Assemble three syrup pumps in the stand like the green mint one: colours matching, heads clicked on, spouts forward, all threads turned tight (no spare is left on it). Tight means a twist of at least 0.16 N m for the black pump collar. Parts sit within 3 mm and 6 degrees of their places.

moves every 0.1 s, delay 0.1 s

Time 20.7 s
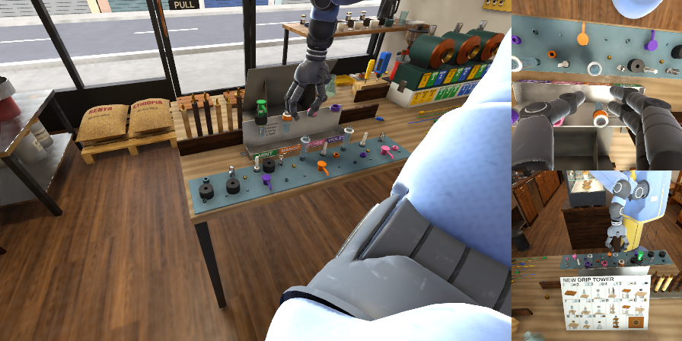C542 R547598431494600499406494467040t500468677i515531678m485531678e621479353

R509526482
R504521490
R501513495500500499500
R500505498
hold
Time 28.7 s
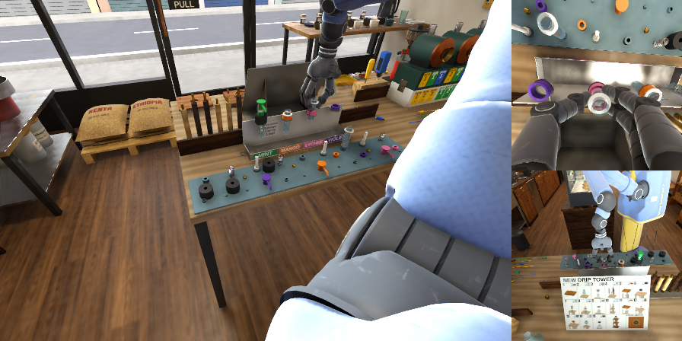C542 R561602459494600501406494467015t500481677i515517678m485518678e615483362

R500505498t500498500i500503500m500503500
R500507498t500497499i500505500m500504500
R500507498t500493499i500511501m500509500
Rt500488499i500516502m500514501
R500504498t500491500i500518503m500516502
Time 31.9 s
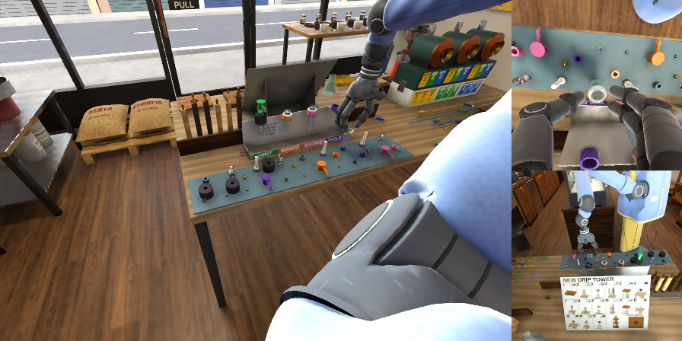C542 R594614439495600498406495467040t500468676i515531678m485531678e635484343

R500518498
R499513498
hold
R500500498
hold
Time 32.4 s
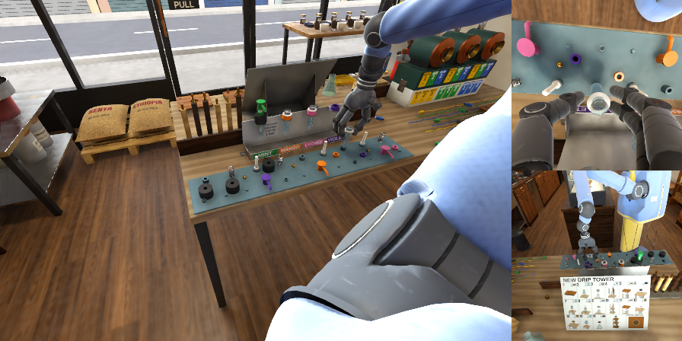C542 R594621439495600499406495467040t500468676i515531678m485531678e636489345

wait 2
Rt500504500i500495500m500495500
hold
Rt500504500i500495500m500495500
Rt500504500i500495500m500495500
Rt500504500i500495500m500495500
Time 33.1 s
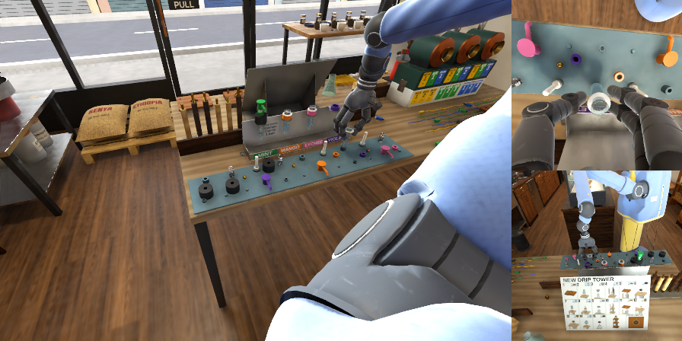C542 R594621439495600499406495467032t500472676i515526678m485526678e636489345

Rt500504500i500495500m500495500
Rt500504500i500495500m500495500
Rt500504500i500495500m500495500
Rt500504500i500495500m500495500
Rt500499500i500495500m500494500
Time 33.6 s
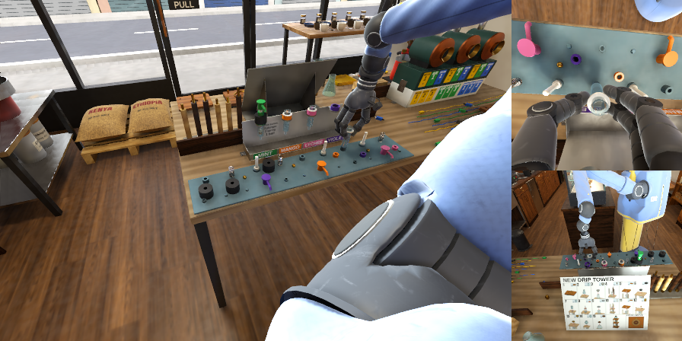C542 R594621439495600499406495467018t500478676i515519678m485519678e636489345

Rt500501499i500499499m500498499
Rt500506498i500497498m500497498
Rt500511497i500496498m500495498
Ri500495498m500494497
R500495499t500509497i500494498m500493497
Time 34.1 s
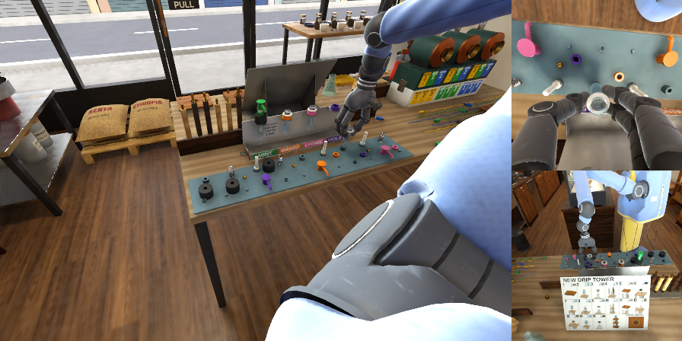C542 R594621439495600499406495467015t500479676i515517678m485517678e636489345

R500489499i500493498m500492497
R500481499
R500474498m500493498
R499467499
R499459499
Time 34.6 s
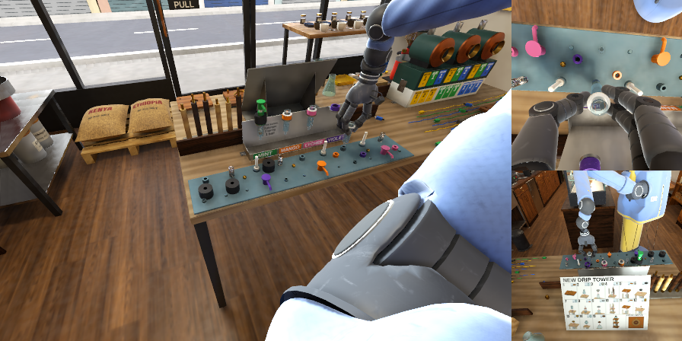C542 R594615439495600499406495467015t500480676i515517678m485517678e636486343

R499453504
R496449513
R493452525
R490457536e463485527
R489466542
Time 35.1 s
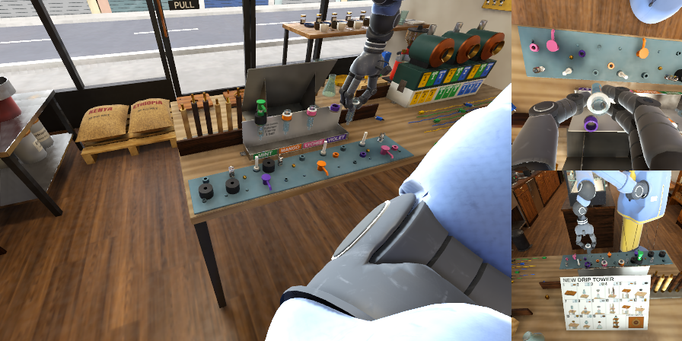C542 R593592445495600499406495467015t500480676i515517678m485517678e629476342

R488476542
R490486537
R492494530
R495504520
R497513510
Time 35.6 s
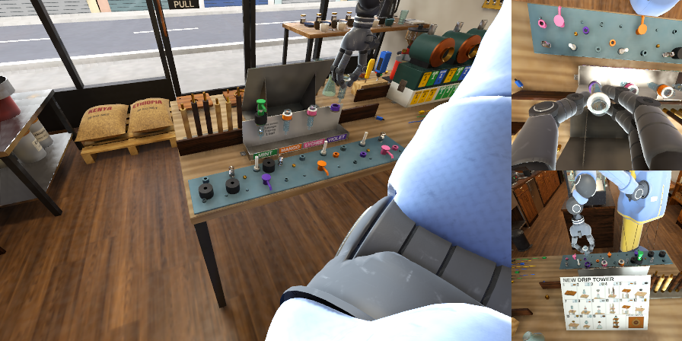C542 R588581465495600498406495467015t500480676i515517678m485517678e611472356

R500517501
R500515498
R500508498
hold
R499499499
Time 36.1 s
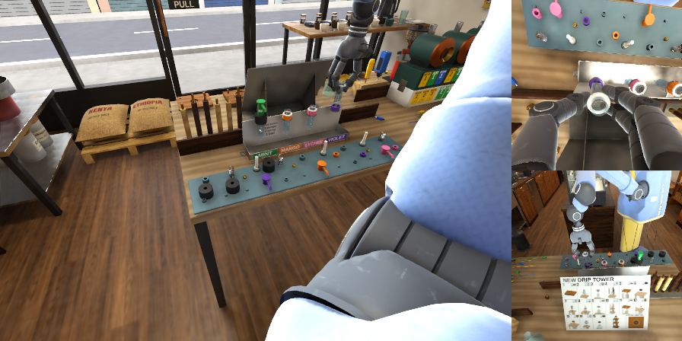C542 R587589468495600498406495467015t500480676i515517678m485517678e611476360

hold
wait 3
R500498498
hold
hold
R500501497499500500500
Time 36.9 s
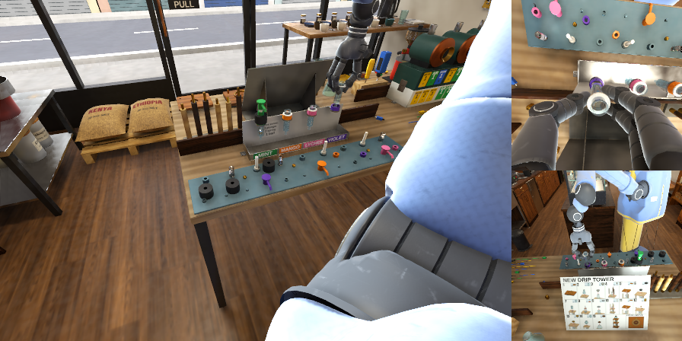C542 R587589468495600499406495467015t500480676i515517678m485517678e611477360

R499504496
R499505497499500501500
R500505498
R500504499
R500505498
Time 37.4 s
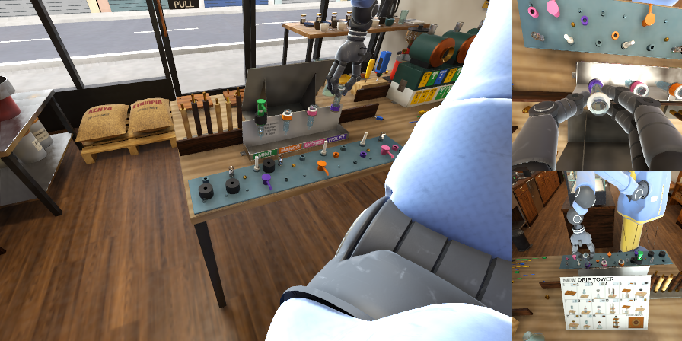C542 R587592468494600497406493467015t500480676i515517678m485517678e612478361

R500506498
R500509498
R500511498
R500513498
R500512499
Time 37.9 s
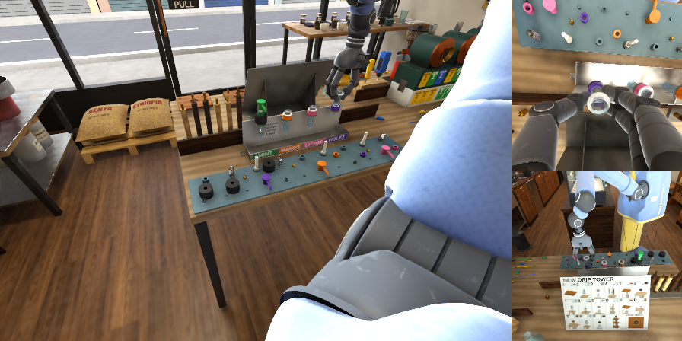C542 R587597468494600497406493467015t500480676i515517678m485517678e613481362

R500510499
R499505498
R499500498
hold
hold
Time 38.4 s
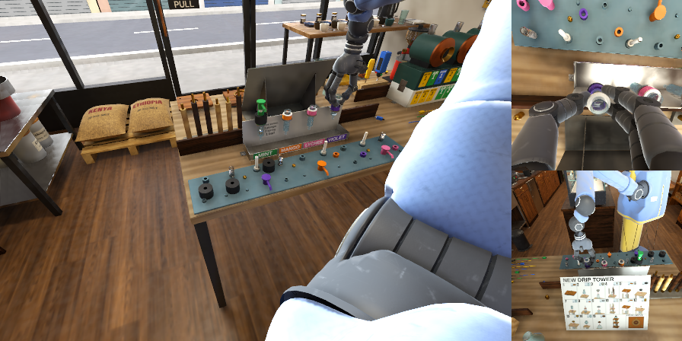C542 R587602468494600497406494467015t500480676i515517678m485517678e614483363

hold
R500500498t500507497i500495498m500495498
R500502498t500502499i500498499m500498499
R500504499t500499500i500501500m500501500
R500505499t500498500i500502500m500502500
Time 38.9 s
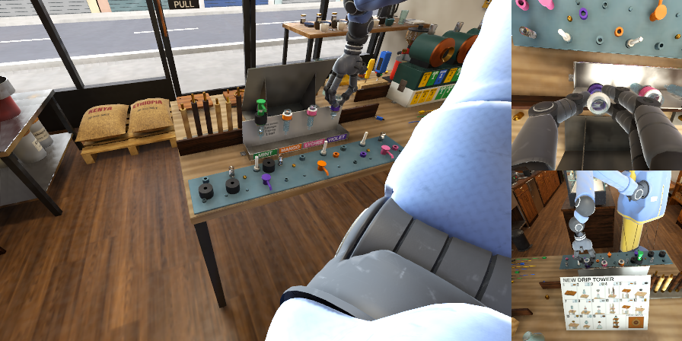C542 R587602468494600497406493467016t500479676i515517678m485517678e614484363

R500507499t500497500i500504500m500504500
R500508499t500496500i500505501m500505501
R501507499t500489500i500515502m500515502
R501504499i500518502m500518502
R500497498t500495500i500519503m500519503
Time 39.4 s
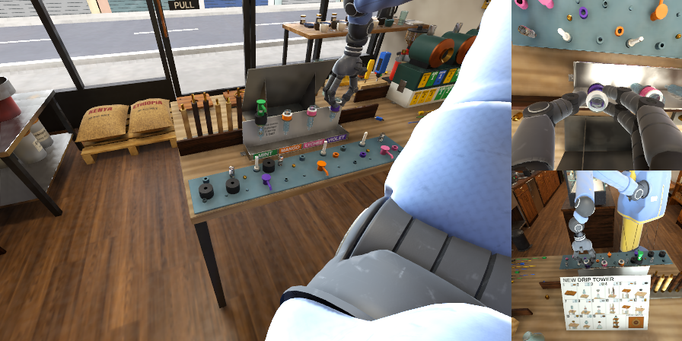C542 R587603469494600497406493467028t500470677i515520676m485520676e615485364

R499488497t500501500i500512502
R499476497t500501500i500499500m500501500
R499475497t500501500m500495499
R500484498i500495499
Rm500497500
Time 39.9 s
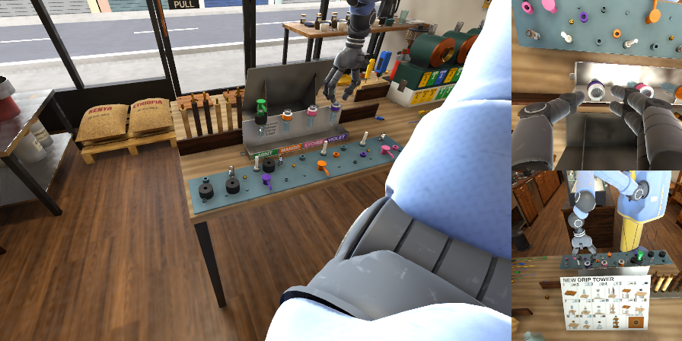C542 R587596468494600497406494467042t500468676i515532678m485533678e614481362

Ri500499500
hold
hold
hold
hold
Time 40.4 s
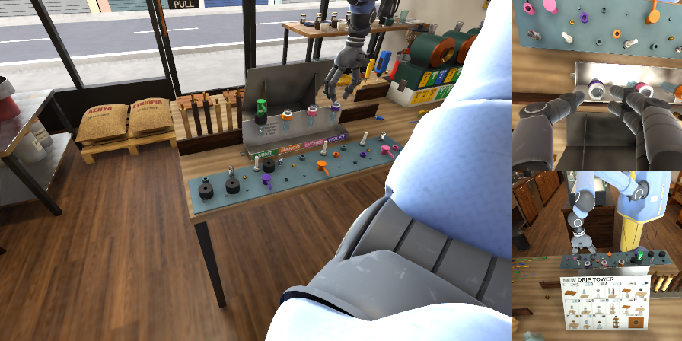C542 R587596468494600497406493467040t500468676i515531678m485531678e613481362

hold
Rt500491503i500508503m500508503
Rt500472506i500527505m500527505
Rt500453503i500544503m500544503
Rt500456498i500544498m500544498
Rt500468494i500533495m500533495
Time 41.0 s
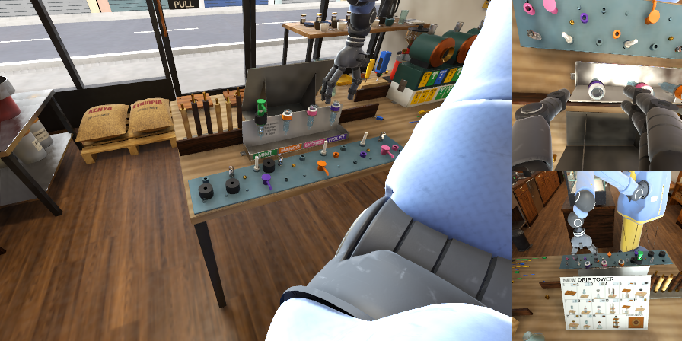C542 R587596468494600497406493467113t500431682i515566683m485566683e613481362

Rt500483495
hold
Rt500498499
R499497498t500504500i500497499m500497499
R497493496t500512500i500489499m500489499
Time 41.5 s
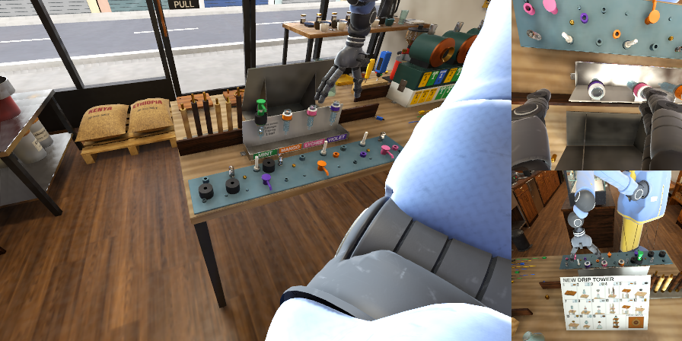C542 R587596468494600497406493467152t500408677i515590679m485590679e613481362

R494489492t500512500i500489500
R489489485500498500500t500510499i500489499m500490499
R482491478500494499500t500508500i500489500m500489500
R475496471500490499500t500506500i500489500m500488500
R471500466501487499500t500506500i500488500m500488500e504492490
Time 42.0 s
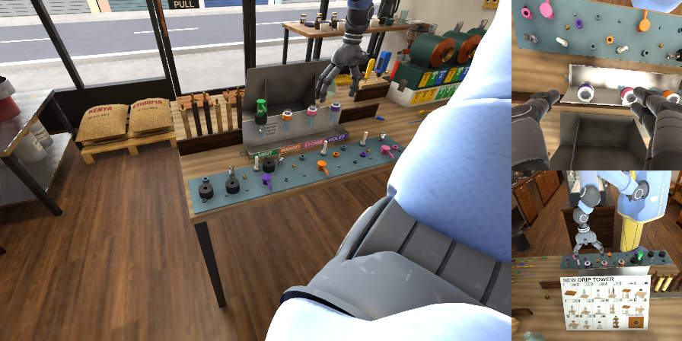C542 R581593461495600497408495462124t500425677i515571678m485572678e614477358

R469505463501485500500t500506500i500488500m500488500e505493490
R468507462500483500500t500507500i500489500m500488500
R468511462500482500500t500508500i500488500m500488500
R469512463500481499500t500509500i500488500m500488500
R469515464501480500500t500509500i500488495m500488494
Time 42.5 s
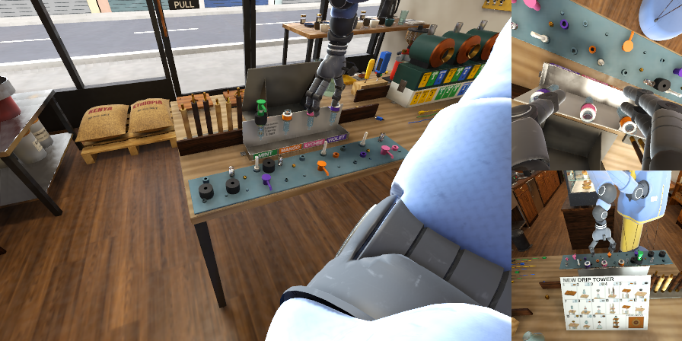C542 R565597443498600497423497437095t500436677i515553678m485553678e616473352

R469517464501480500500t500509500i500488489m500488489
R470519465501481500500t500510499i500487483m500487483
R471521465501481500500t500509499i500489487m500489488
R472524467500482500500t500511492i500490493m500490493
R474527469500483500500t500512487i500490498m500490498e495508512
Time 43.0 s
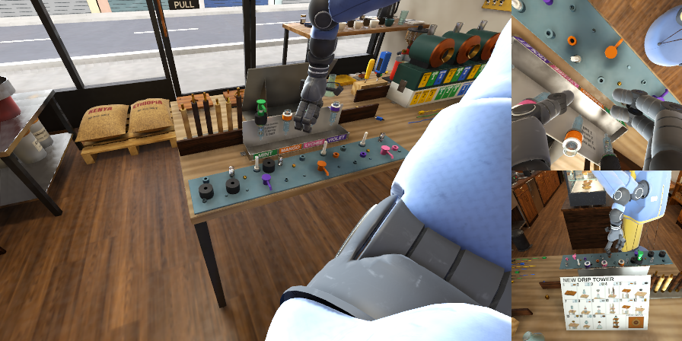C542 R549608426500600499450499414059t500450676i515532661m485532661e617472352

R477531472501484500500t500513484i500495500m500495500e495511515
R480532476501487501500t500511489i500495500m500495500e497515516
R485531482500491501500t500508495i500496500m500496500
R490530486500494501500t500506499
R494525492t500505500
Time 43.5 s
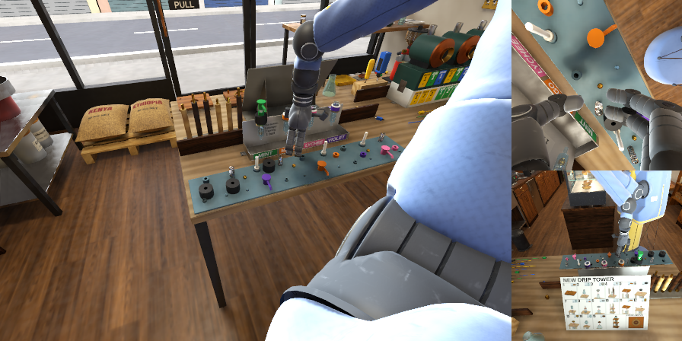C542 R539625414500600500471500404032t500469658i515523660m485523660e613477359

R497521495t500506500
R499514498t500503500
R500508499t500504499i500498499m500498499
R500503499t500500499i500499500m500499500
Rt500502499i500498499m500498499
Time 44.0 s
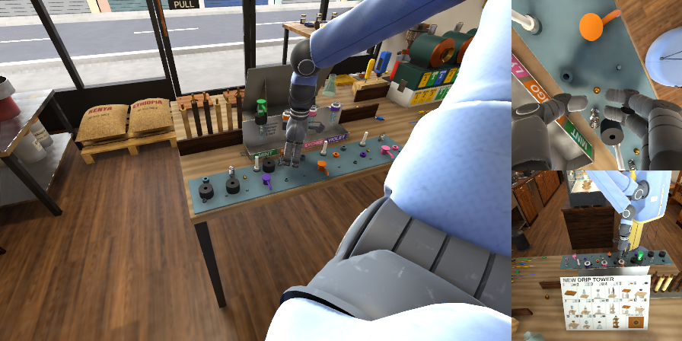C542 R538634412500600500472500404023t500476658i515521660m485521659e613483364

Rt500501501i500501501m500501501
Rt500502500i500499500m500499500
Rt500501501i500501501m500501501
Ri500501500
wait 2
R499504499
R498510500
R499514500
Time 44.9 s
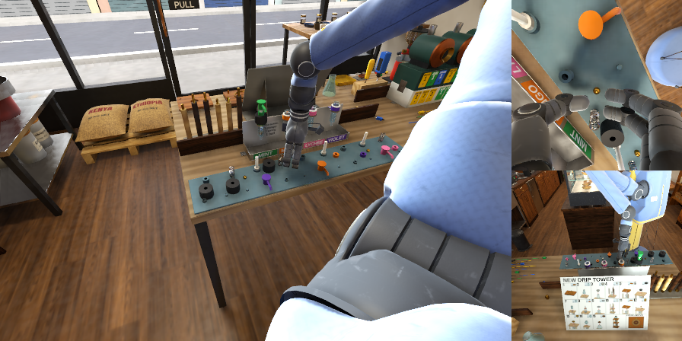C542 R537636413500600500472500404022t500477659i515522660m485521660e613484365

R500514499
R500511498
R500509498
hold
hold
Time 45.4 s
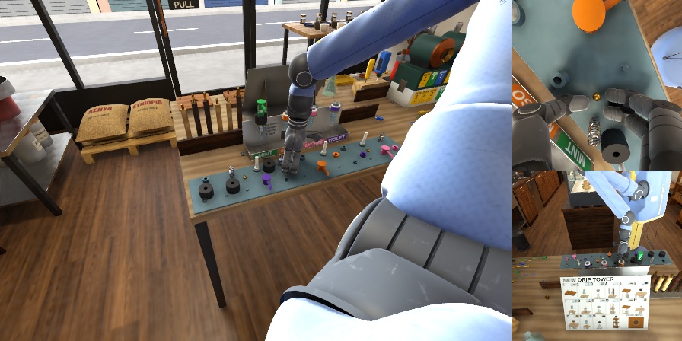C542 R537642413500600500472500404022t500477658i515522660m485521660e613489368

R500500499
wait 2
R500499499t500505500i500496500m500495500
R500498499
Ri500495500m500495500
Rt500503500i500496500m500495500
Rt500503500i500496500m500495500
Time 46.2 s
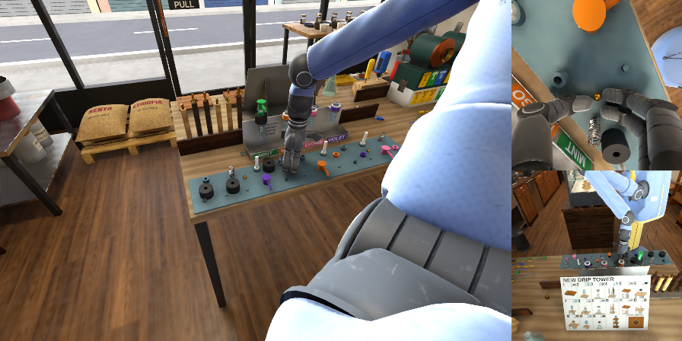C542 R537642413500600500472500404013t500482658i515517660m485516660e613489368

Rt500503500i500496500m500495500
R500498499t500503500i500496500m500495500
Rt500501500i500500501m500495500
Rt500499500m500500499
Rt500501499i500498499m500500499
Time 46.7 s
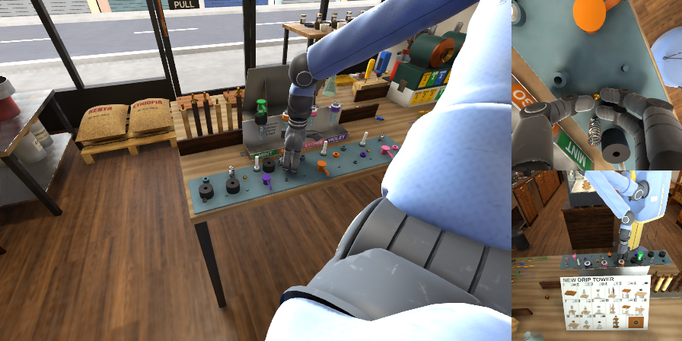C542 R537642413500600500472500404004t500485659i515514660m485509660e613489368

Rt500502498i500497498m500500499
hold
Rt500503499i500497499m500499500
hold
Rm500499500
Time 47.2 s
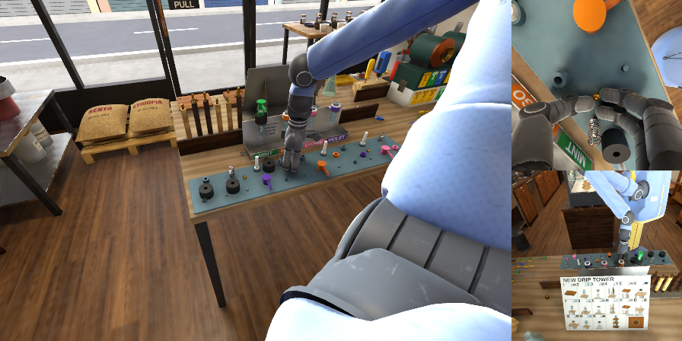C542 R537642413500600500472500404003t500485658i515513660m485509659e613489368

Rm500499500
R500497499i500496499m500499500
R500489499
R500479500500502500500e499488493
R499467503500508500500
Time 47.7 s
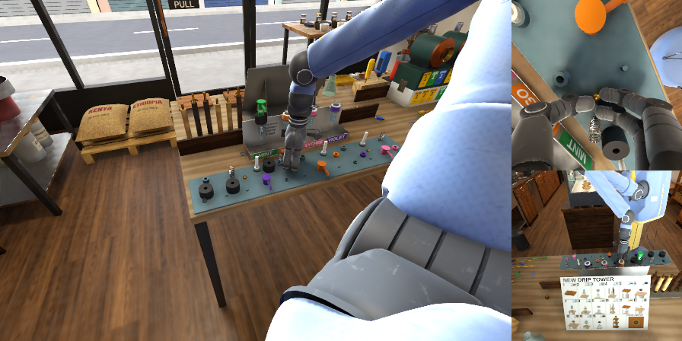C542 R537639413500600500472500404002t500486658i515513661m485508659e613488367

R499458507500514500500
R498451517500522500500
R498449525500529500500
R496452533499533499500
R496456539499534499500
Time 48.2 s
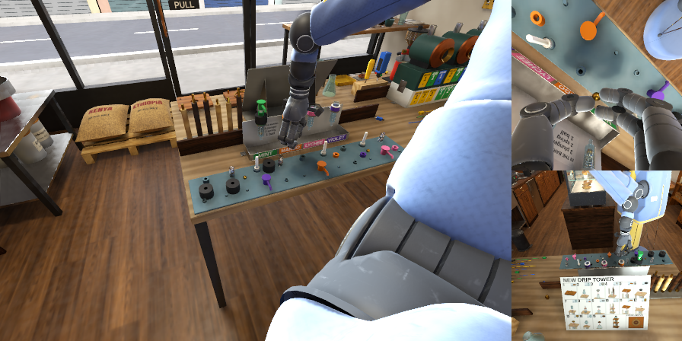C542 R536617422499600500439500420002t500486658i515513661m485508659e614479361

R495461544500533500500e481493508
R496466545500530500500
R496474541500524500500i500496498m500499500
R496483537501518500500
R498492530501510500500
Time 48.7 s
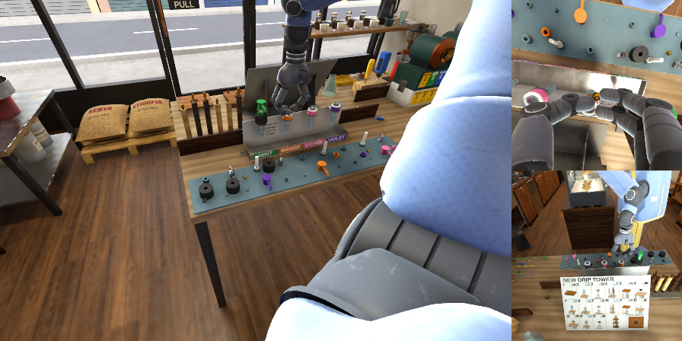C542 R534600444500600499408499462002t500486658i515513661m485508659e604475364

R499500522
R499506511
R499508502501500500500
R500505498
hold
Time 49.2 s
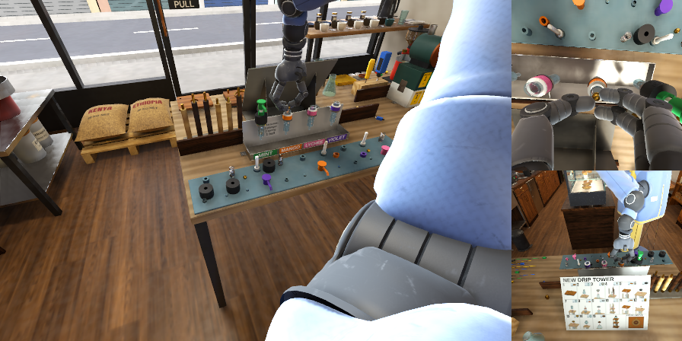C542 R534602452500600499405500467002t500486658i515513661m485507659e598477369

Rt500502500i500495497
hold
hold
hold
hold
